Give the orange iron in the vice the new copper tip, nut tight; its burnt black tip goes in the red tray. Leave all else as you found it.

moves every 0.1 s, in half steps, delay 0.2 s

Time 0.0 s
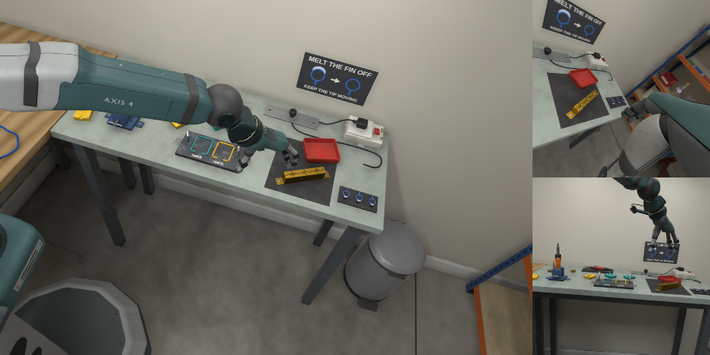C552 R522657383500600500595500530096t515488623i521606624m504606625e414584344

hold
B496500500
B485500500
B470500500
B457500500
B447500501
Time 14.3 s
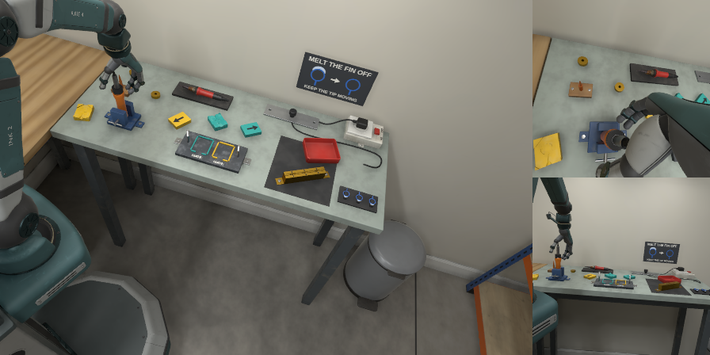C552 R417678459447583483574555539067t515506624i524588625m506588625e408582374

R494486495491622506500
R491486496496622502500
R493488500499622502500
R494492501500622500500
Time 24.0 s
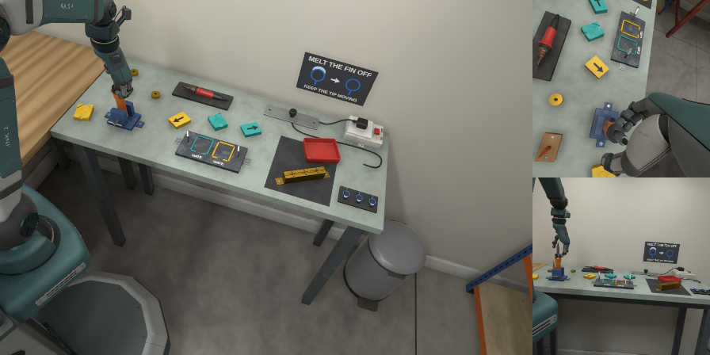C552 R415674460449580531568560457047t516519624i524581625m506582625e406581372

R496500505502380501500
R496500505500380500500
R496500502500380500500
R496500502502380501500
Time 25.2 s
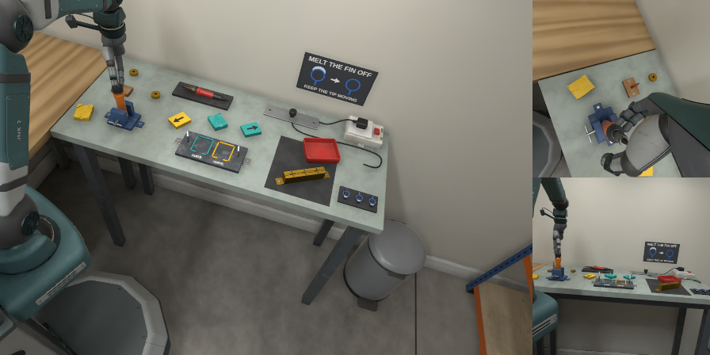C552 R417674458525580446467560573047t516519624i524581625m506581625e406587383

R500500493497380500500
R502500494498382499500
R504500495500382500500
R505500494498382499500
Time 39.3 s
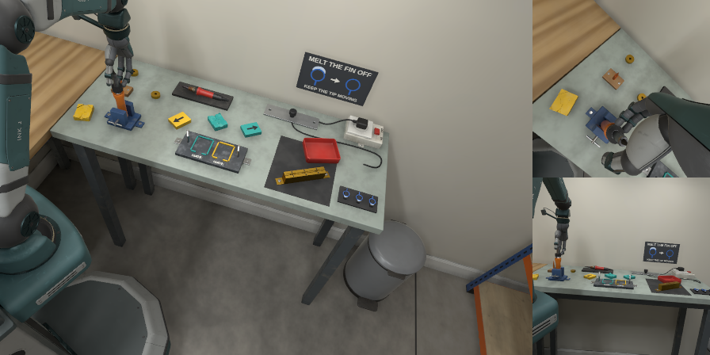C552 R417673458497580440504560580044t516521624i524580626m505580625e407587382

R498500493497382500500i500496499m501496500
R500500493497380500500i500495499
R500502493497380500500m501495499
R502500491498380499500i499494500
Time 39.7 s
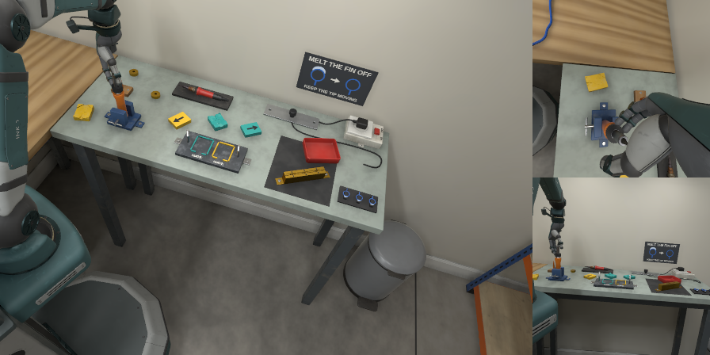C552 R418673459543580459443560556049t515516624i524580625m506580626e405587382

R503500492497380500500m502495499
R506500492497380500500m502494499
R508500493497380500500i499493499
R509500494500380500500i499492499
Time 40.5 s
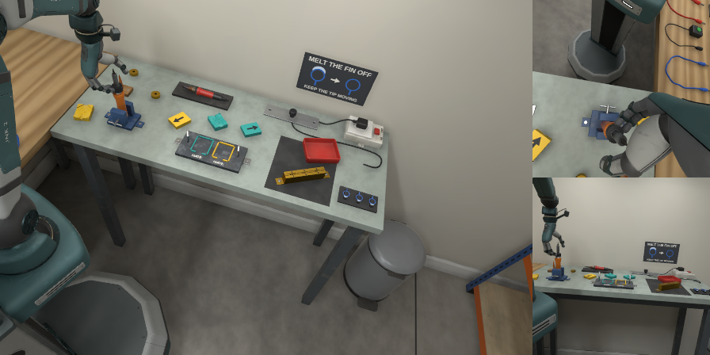C552 R417673460537580548452560437049t515515624i524579625m506580625e403581373

R505502504500466500500i499505500m501504500
Ri500504500
R500500500500498500500
Ri501501500m499501501
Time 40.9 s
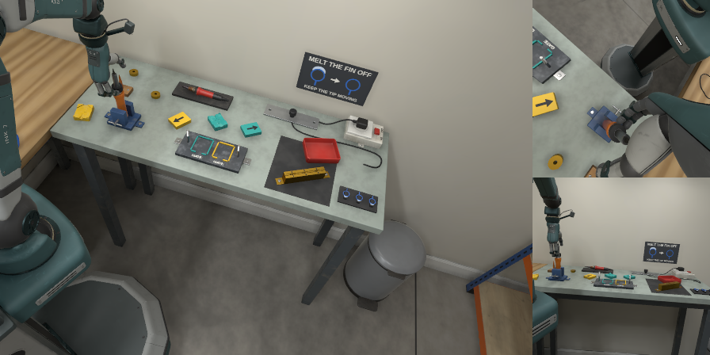C552 R417673461516580558479560423066t515506624i523587625m508587625e403581372

R498500499500508500500
R497500500500532500500m499500500
R499500502500562500500m499499500
R502500501500590500500
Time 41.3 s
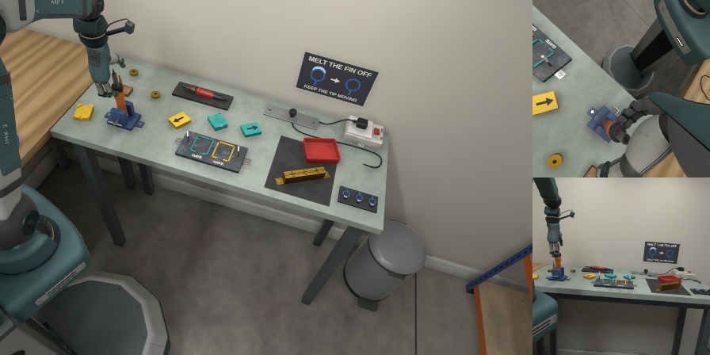C552 R417673461518580557476560424068t515506624i524588625m507589626e403581372

R500500500500606500500
R499500502500612500500
R499500502500614500500
R502500501500614500500
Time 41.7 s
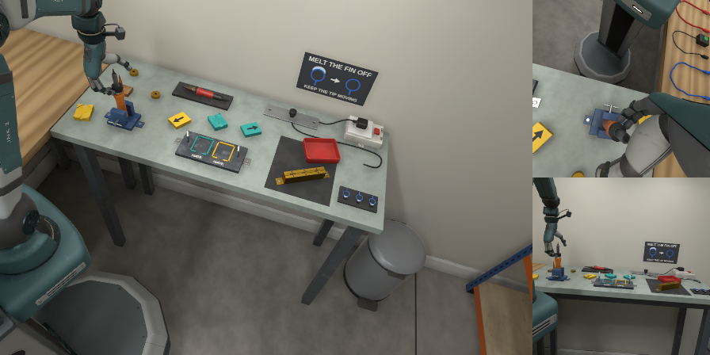C552 R418673461549580534434560454067t515506624i524588625m506588625e403583376

R502500501500616500500
R502500501500616500500
R502500501500614500500
R500500500500614500500
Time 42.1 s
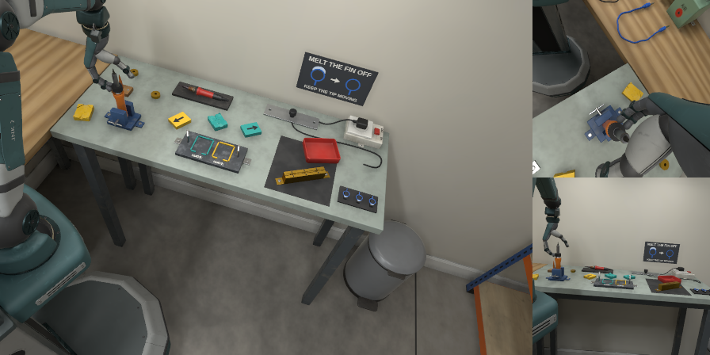C552 R419673459559580486422560518067t515506624i524588625m506588625e404586381

R500500500500614500500
R502500501500614500500
R502500501501614498500
R503500500501614498500
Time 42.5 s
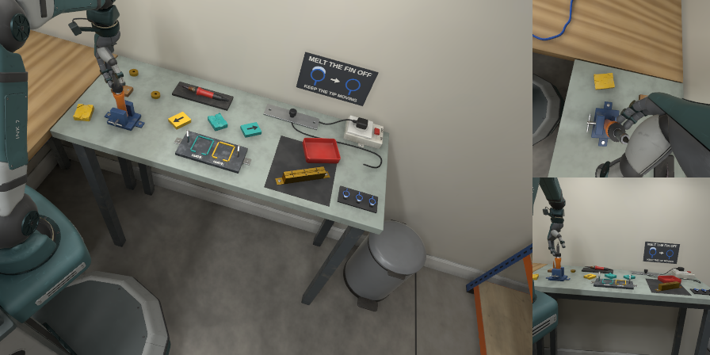C552 R418673458530580447460561569067t515506624i524588625m506588625e406587383

R501498498500614500500
R501498498500614500500
R501500498500614500500
R503500500501614498500
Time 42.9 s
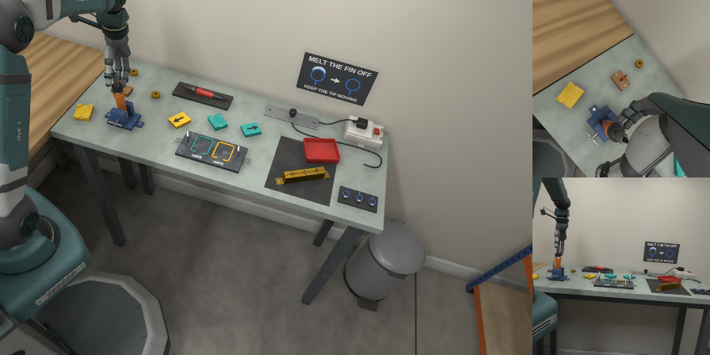C552 R416673458482580442524561576067t515506624i524588625m506588625e408586381

R501500498501616498500
R501500498500616500500
R501500498500614500500
R500500500500614500500
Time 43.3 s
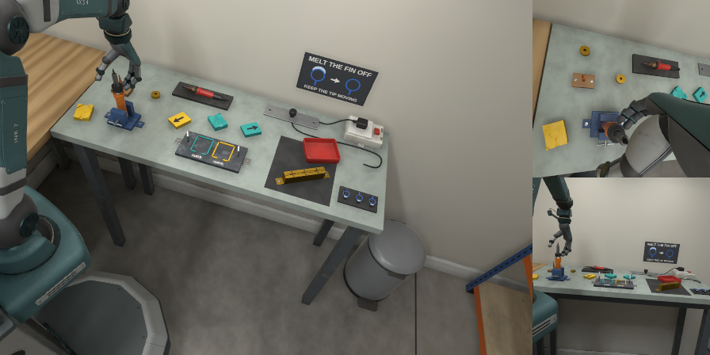C552 R415673459445580475573560533067t515506624i524588625m506588625e408583376

R498500499500614500500
R498500499500614500500
R498500499500614500500
R498500499500614500500
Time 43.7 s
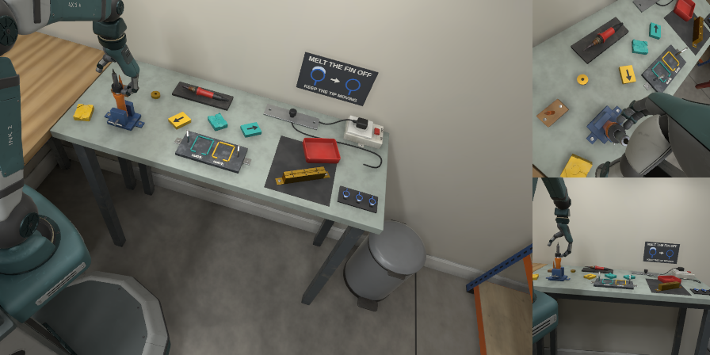C552 R415673460444580523574560469067t515506624i524588625m506588625e406581372

R498498499500608500500t500506500i500494500m500495500
R498500499500588500500t500510500
R500500500500562500500t500505500m500495500
R502500501500530500500t500504500i500501500m500501500
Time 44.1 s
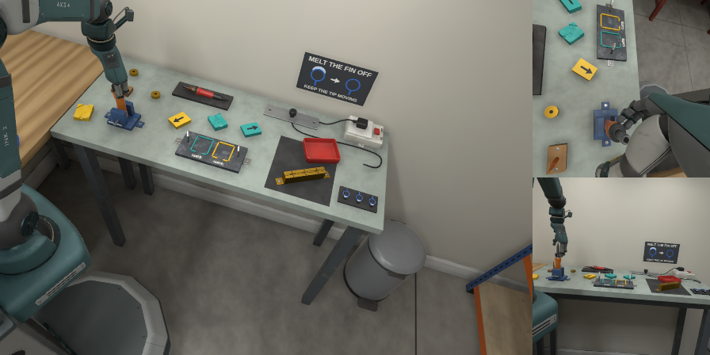C552 R416673461477580556530560426062t515508624i524585625m506586626e404580370

Rt499500500i500499500m500499500
R499500502t500506499i499496500m500496499
R499500502500500500500
Rt500505500i499496500m500495500
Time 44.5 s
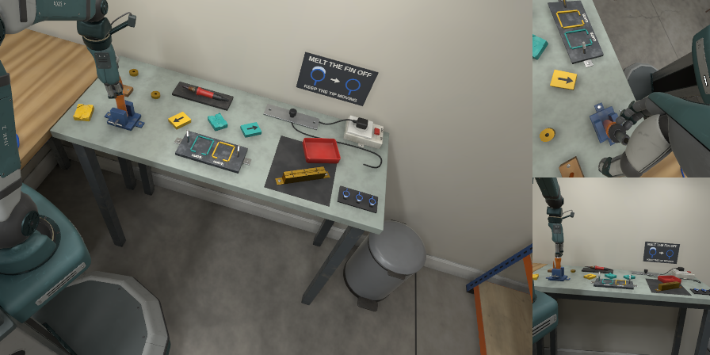C552 R416673461489580559515560422057t515513624i524584625m506586626e404580370

Rt500503500i500496500m500495500
Ri500496500
R500500503500494500500
R500500503500474500500
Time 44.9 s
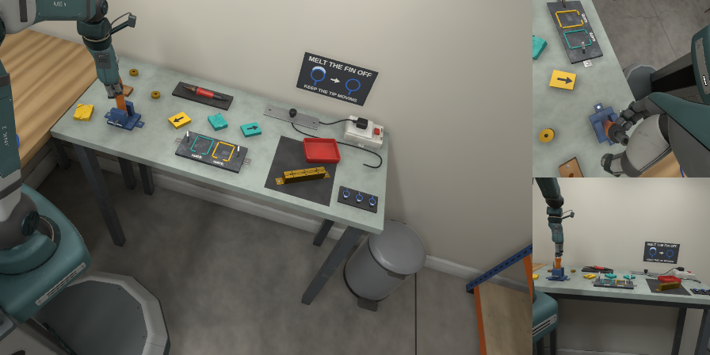C552 R416673461489580559515560421049t515519624i524582625m506585626e404580370

R500500503500448500500
R502500504502420501500
R502500504502400501500
R502500504502392501500
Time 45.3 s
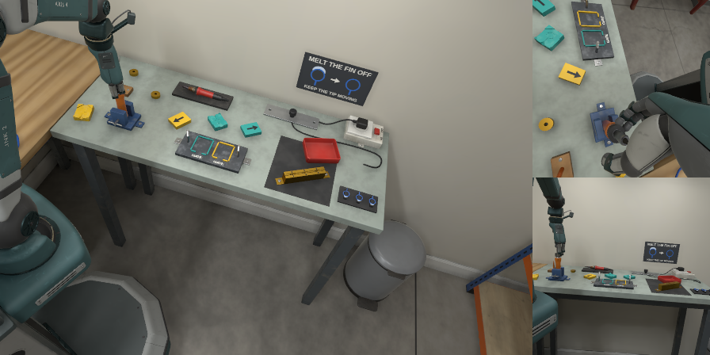C552 R416673461470580551540560430048t515520624i524581625m506583625e405580371

R501502506502390501500
R501502506503388500500
R499502504503390500500
R498502503500390500500
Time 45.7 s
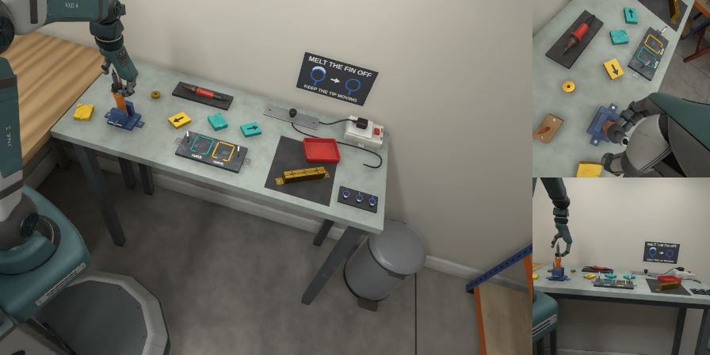C552 R415673460442580516577560478047t515520624i524581625m506583625e407582373

R498500503500390500500
R498502503500388500500
R496502502502388501500
R497502500500390500500
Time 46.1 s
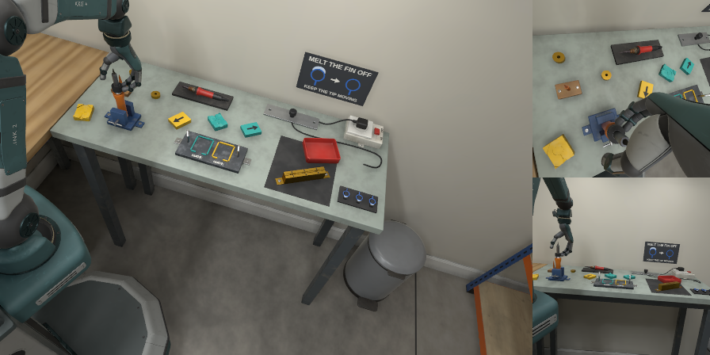C552 R415673459448580470569560539047t515520624i524581625m506582625e408584378

R496502499500394500500
R497502498500412500500t500497501i499500500m500499500
R500500497500434500500t500492501i500503500m500502500
R500500497500464500500t500490500i500505500m500503500
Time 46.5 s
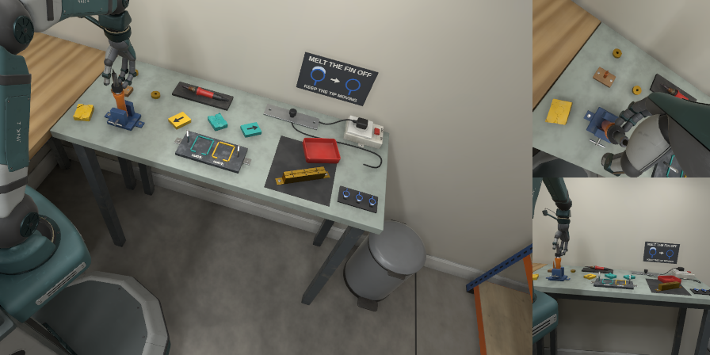C552 R416674458480580443526560576047t515519624i524580625m506582625e408586381

R500500497500486500500t500492500i500505500
hold
Ri500501500
R502504501503500500500t500499500
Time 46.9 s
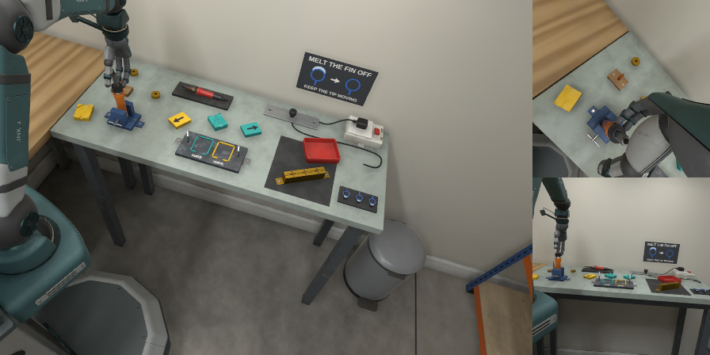C552 R416674458490580441513560579061t515509624i524585625m506585625e407587382

R502514504518500496500
R502522504538500493500t500507500i500493500m500493500
R500516500560500490500t500512500i500488500m500488500
R498506496572500487500i500488500m500488500
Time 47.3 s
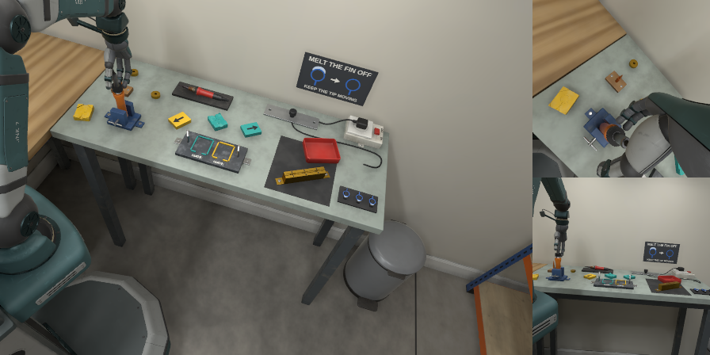C552 R417677459492587452514549586059t515510625i524584625m506584625e407584377

R499498492568500489500t500502500i500499500m500499500
R499496492554500491500t500507499i499497499m500497499
R501498496529500494500t500509500i500488500m500489500
Rt500511500i500488500m500488500
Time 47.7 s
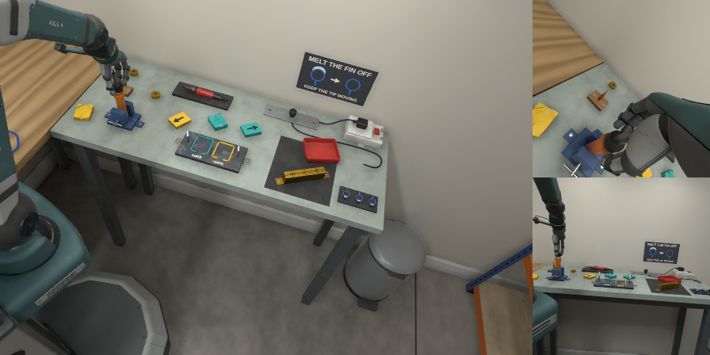C552 R417678459499600496517504599041t515519624i524575625m506575625e404576359

Rt500501500i500499500m500499500
Rt501509498i499498499m500498499
Rt501517495i499494498m500494497
Rt502521494i499490498m500490497
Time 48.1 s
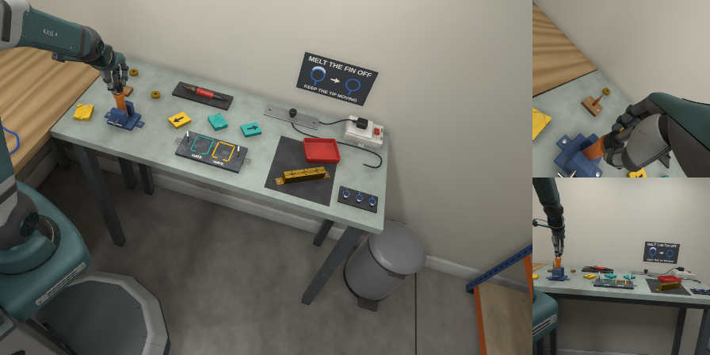C552 R417678459500600500516500599026t515527624i524567625m506567625e403576358

R499500502
Rt502520494i499491497
hold
hold
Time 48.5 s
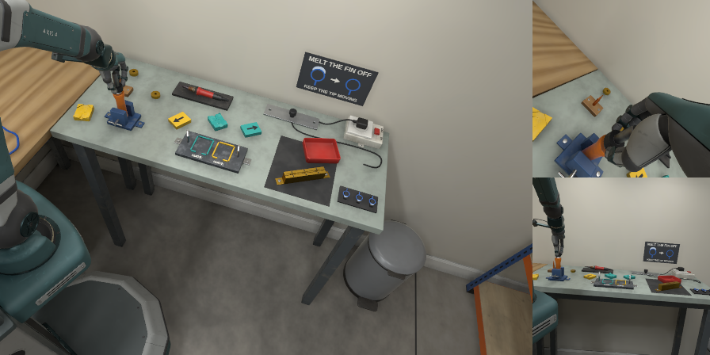C552 R417678459500600500516500599021t515529624i524565625m506564625e403576358

R500476500
R500450500
R500430500
R500426500
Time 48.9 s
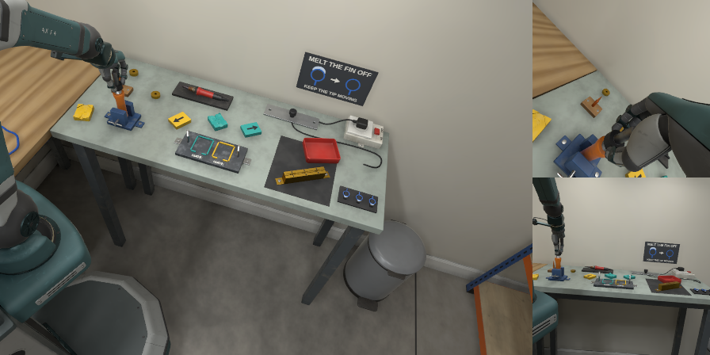C552 R417673459500600500516500599021t515529624i524565625m506564625e403575355

R500428500t502513496i499494499m500495498
R500438500t502515496i498493499m500494498
R500464500t502513496
R500486500
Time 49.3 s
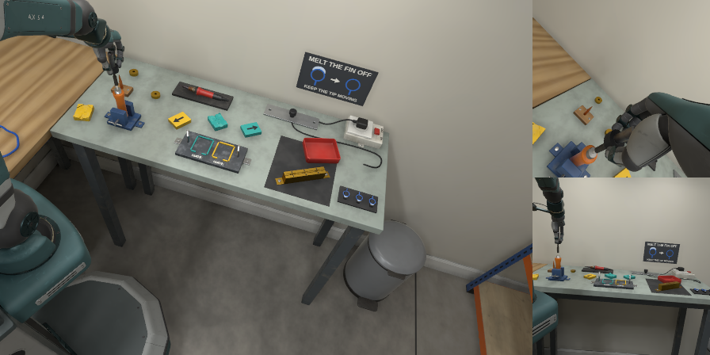C552 R417658459500600500516500599021t515530624i524566625m506565625e402574349

hold
hold
R525504484500508500500
R551510469500514500500
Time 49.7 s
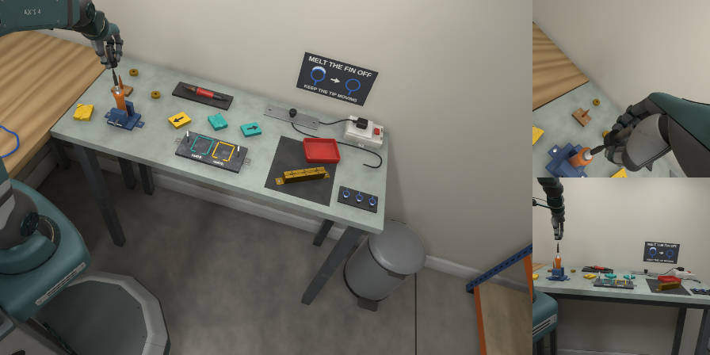C552 R417657459500600500516500599021t516530624i523566626m506565625e402574348

R564534458500518500500
R564562458500518500500
R556590465500514500500t502515495i499491497
R546606472501512498500t502517495i499490497m499492497
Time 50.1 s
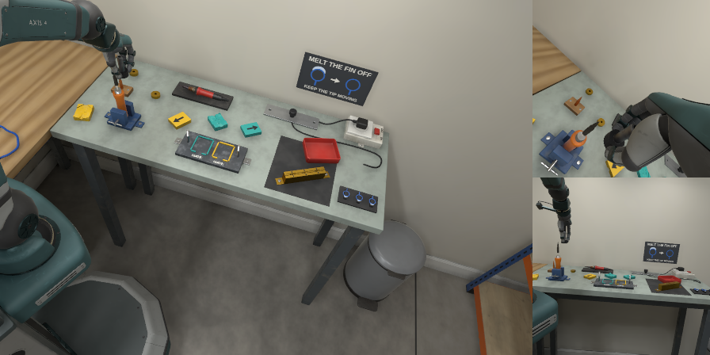C552 R428664452499600500528500596021t516530624i523566626m506565625e402574346

R538614476500510500500t502519494i499489497m499491497
R534614478498508499500
R529612482498506499500
R520604487501504498500
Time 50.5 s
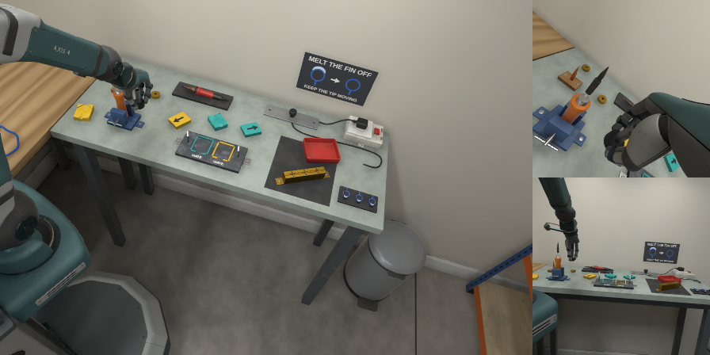C552 R436687447500600500535500594020t516530624i524566625m506564625e407576356

R510584493
R504562498
R503540500500500500500
R500524500t501514496i499492498m500494498
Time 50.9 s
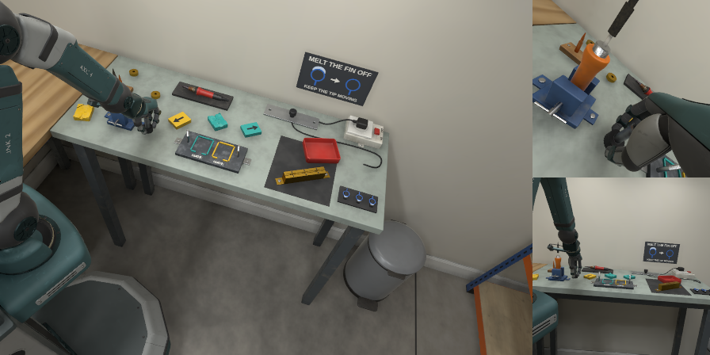C552 R438705445500600500536500593020t516530624i524566625m506564625e412581369

R500512500t500505499i500497499m500498499
Rt500499500i500501500m500501500
Rt500497500i500503500m500503500
Rt500496500i500505500m500505500
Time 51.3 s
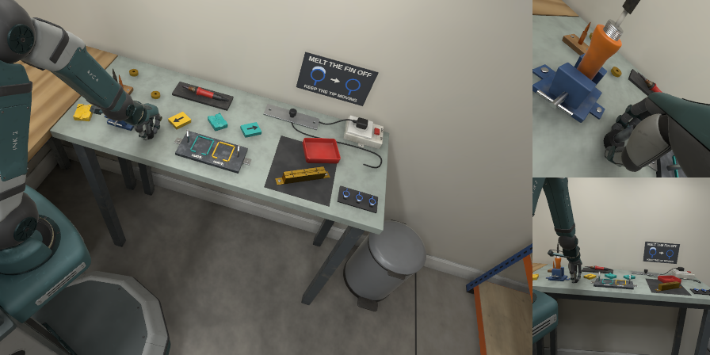C552 R438708445500600500537500593022t516528624i525567625m506565625e414582372

Rt500491500i499509500m500509500
Rt500493500i499506500
Rm501504500
hold
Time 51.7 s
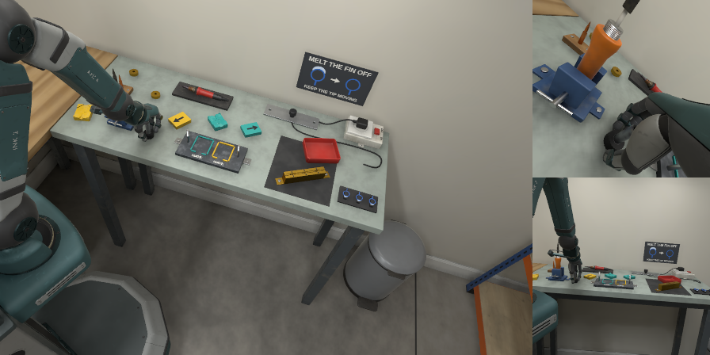C552 R438708445500600500537500593038t515521624i524575625m506573625e414582372

Ri500499500
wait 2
R500470500
R500436500
R498406499
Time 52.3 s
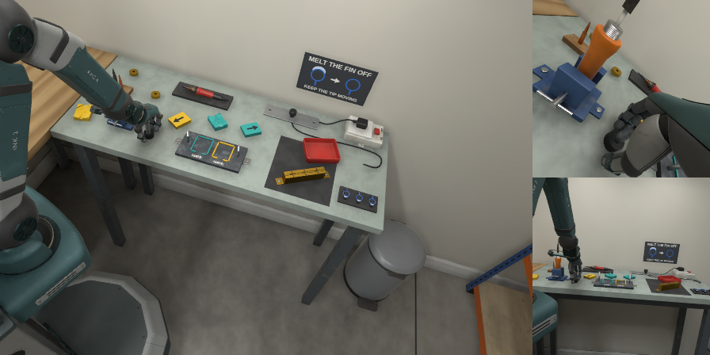C552 R438706445500600500537500593040t515520624i523574625m507574625e413581370

R496390502500496497500t500504500i500495500m500495500
R482384511500482490500
R464388518499466482500t500504500i500495500m500495500
R454392525500458477500t500504500i500497500m500497500
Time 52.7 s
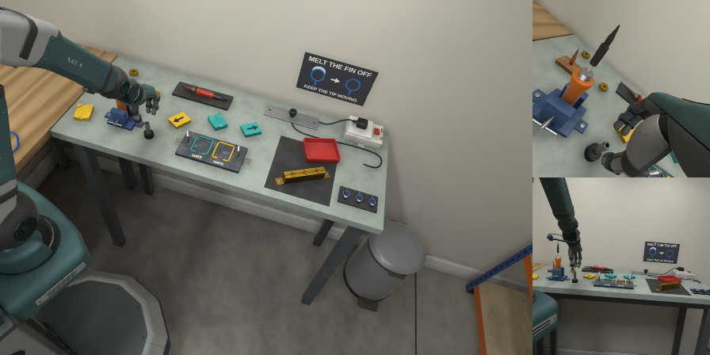C552 R437685446503600501531498595033t516522624i523570625m507571625e406575354

R450394527500454473500t500499500i500499500m499500500
R441398528501446468500t500504499i500497499m500498499
R434406528503440462500t499502500i500499500m500499500
R434432525505440461500t500503500i500498500
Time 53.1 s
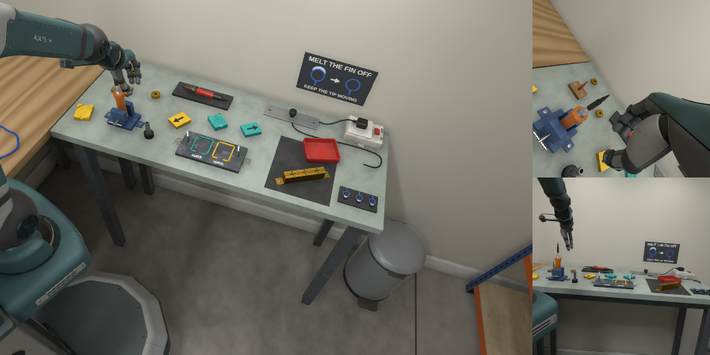C552 R428662452522597505497495600029t516524624i523567625m506568625e401574343

R437460520505442461500t500505499i500497499m500498499
R450496517505454466500t500499500i500501500m500501500
R466524515505468476500t500499501m500500501
R484544508504484488500m500501501
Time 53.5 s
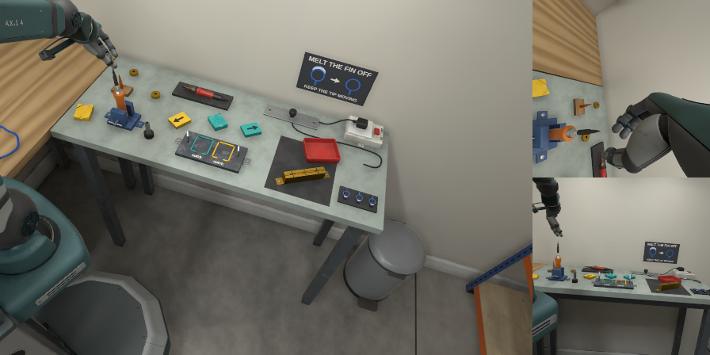C552 R417652456543588522457499590022t515529623i523565625m506567624e400573338

R496552505
R503554502500500500500
R505552504
R505548504
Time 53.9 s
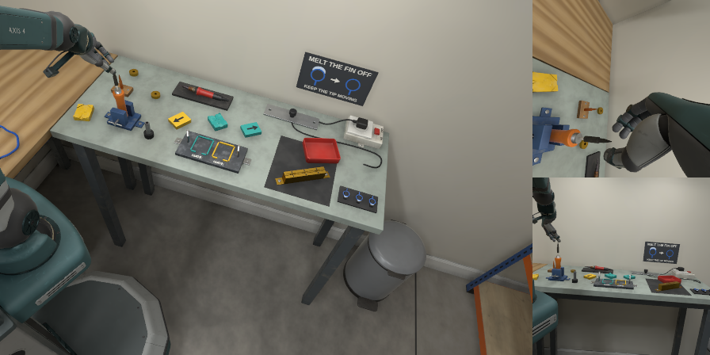C552 R415662458546585526451500587026t515526625i523567625m506568625e400574344

R503542502500502500500t500506500i500496500m500495500
R503526500
Rt500506500i500495500m500495500
R500500500t500506500i500495500m500495500
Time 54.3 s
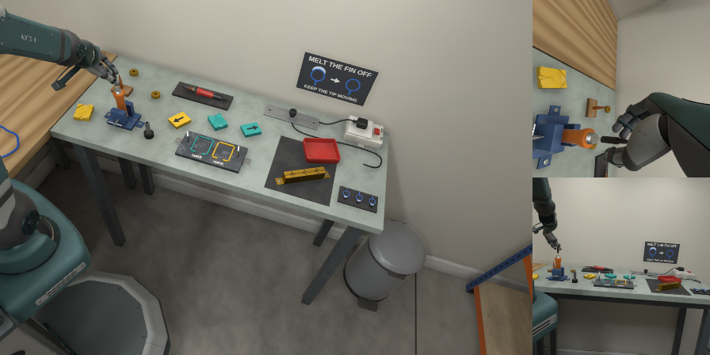C552 R416671459546585526451500587019t515530625i524565625m506564625e401574349

Rt500505500i500495500m500495500
Rt500504500i500495500m500495500
Rt500501500i500499500m500499500
Rt500505498i500498499m500498499
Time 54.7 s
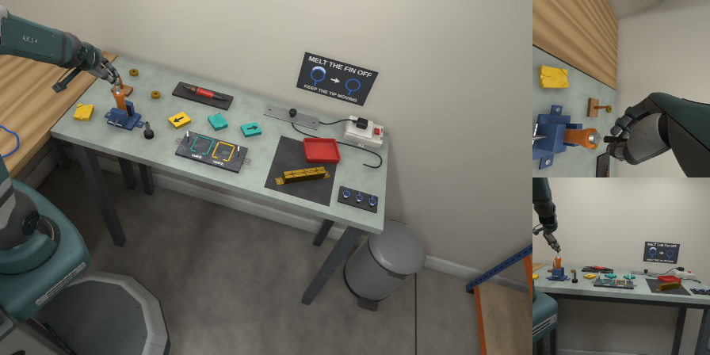C552 R416671459546585526451500587007t516536625i524559625m506558625e401574349

Rt500510497i499496499m500496498
Rt501511497i499495499m500495498
Rt501510497
hold
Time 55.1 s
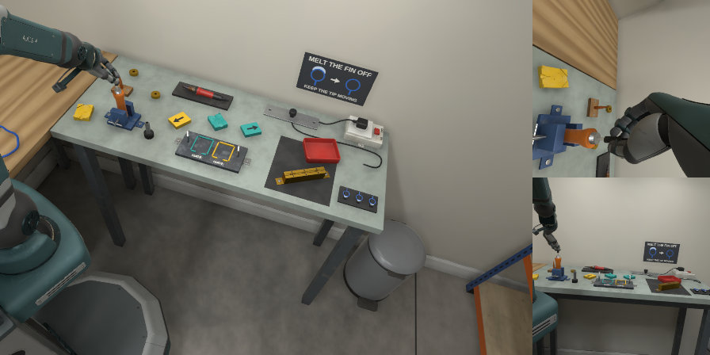C552 R416671458546585526451500587003t515539624i523557625m506557625e401574349

Ri499495498m499496498
hold
hold
R500486500
R500470500
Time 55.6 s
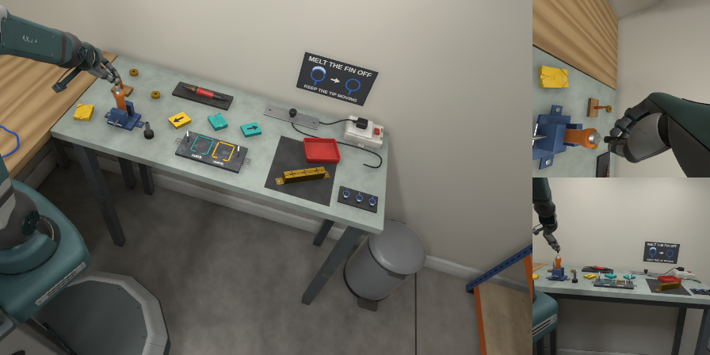C552 R416671458546585526451500587002t515539624i523557625m506556625e401574349

R500452500
R500448500
R502464501
hold
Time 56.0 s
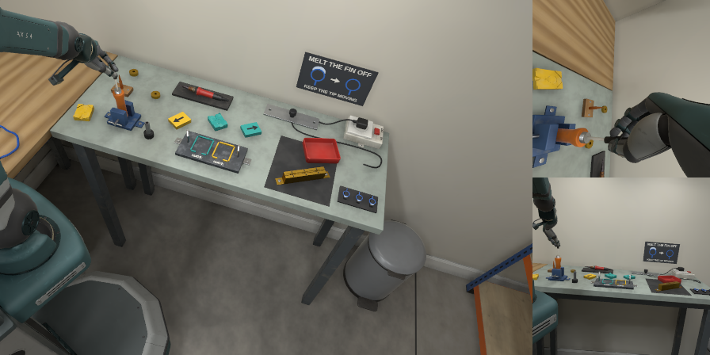C552 R416662459546585526451500587001t515541624i523557625m506555624e401574344

hold
hold
R532500497507516508500
R566502495516532515500
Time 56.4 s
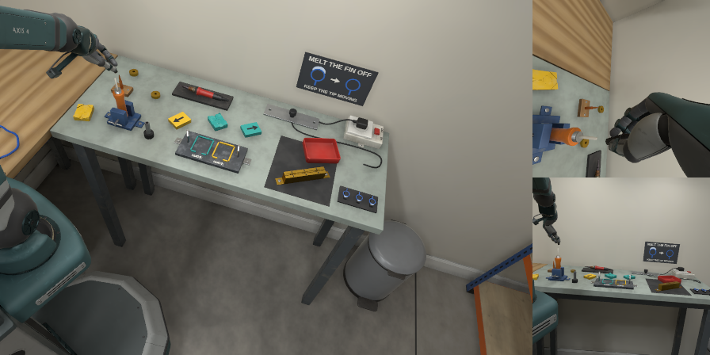C552 R416661459546585526451500587000t515541624i523557625m506555624e400574344

R599506495523544520500
R619508492528550523500
R629508492532554524500
R631508489532552524500
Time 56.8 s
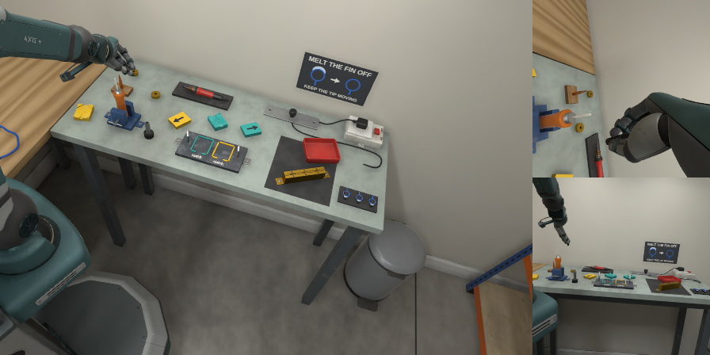C552 R434662458542587526480482596000t515541624i523557625m506555624e402574344

R634508488533550522500
R634510488533548522500
R635510487533546522500
R635512487532544521500
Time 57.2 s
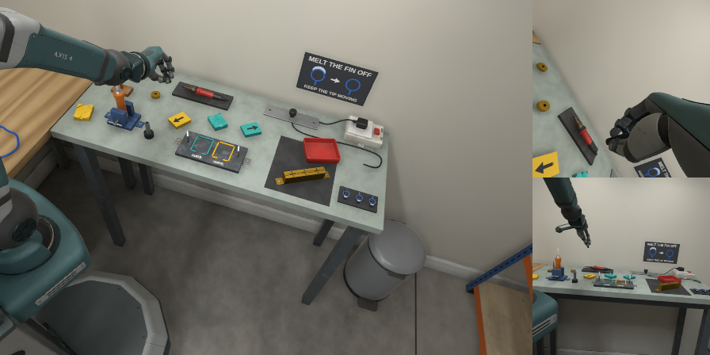C552 R460664457536588532519459589000t515541624i523557625m506555624e407575351

R632512487530540520500
R632512487530538520500
R634512486528536519500i499494498m501498500
R634514486527536520500
